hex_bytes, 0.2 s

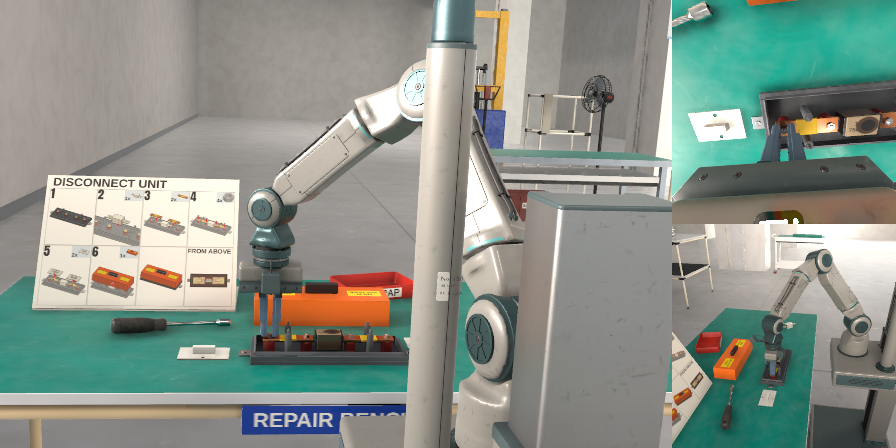R -103 440 1296, 0 100 -1, 100 0 9, 9. Base. Camera 1339, 1 18 98, 100 -4 0

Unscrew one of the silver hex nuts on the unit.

8008008008058067F8C7F800800800
